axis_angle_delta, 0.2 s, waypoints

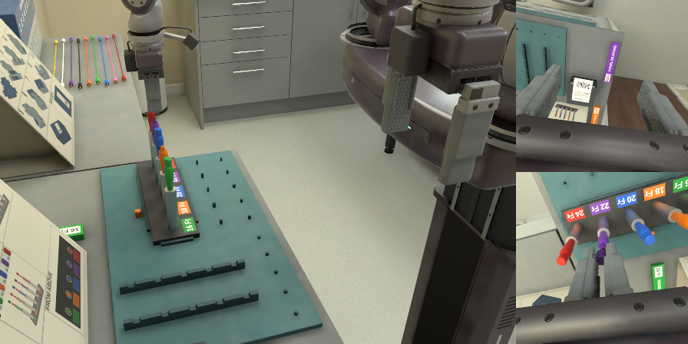R 471 -328 207, -1 0 -100, 8 100 0, 13. L 269 275 406, 0 1 -100, 0 100 1, 94. Base. Camera 556 636 644, -26 -80 -54, -95 30 1

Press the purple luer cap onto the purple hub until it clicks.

right position: 0.4 0.1 -0.2; rotation: -0.12 -0.94 -0.33 0.5; gripper: 0.0
left position: 0.0 0.0 0.0
base: 0.0 0.0 0.0
